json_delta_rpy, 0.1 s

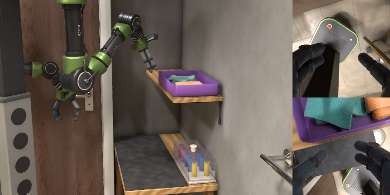R 471 -280 1205, 27 -35 -90, -80 -60 0, 44, tips 0 -31 145, 12 30 147, -12 30 146. L 258 60 955, 0 0 -100, 45 -89 0, 56, tips 0 37 145, 12 -36 147, -12 -36 146. Base. Camera -873 -1267 1480, 77 59 -24, 61 -80 0

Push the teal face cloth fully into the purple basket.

{"right": {"position": {"x": 7.5, "y": -11.5, "z": 7.8}, "rotation": {"roll": 0.2, "pitch": 0.4, "yaw": 0.0}}}
